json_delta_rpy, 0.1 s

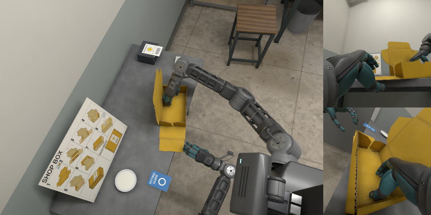R 582 -454 818, 2 0 -100, 29 96 0, 57, tips 15 10 125, 21 83 125, 4 83 125, -13 83 121. L 405 -216 824, 83 -42 -37, -51 -30 -80, 57, tips 15 -11 124, 21 -83 125, 3 -83 125, -13 -83 122. Base. Camera 347 133 1973, 22 -40 -89, -94 -34 -8

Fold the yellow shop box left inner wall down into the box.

{"right": {"grip": 0.44}, "left": {"position": {"x": -1.1, "y": 2.7, "z": -5.6}, "rotation": {"roll": 2.5, "pitch": -2.4, "yaw": 1.6}}}
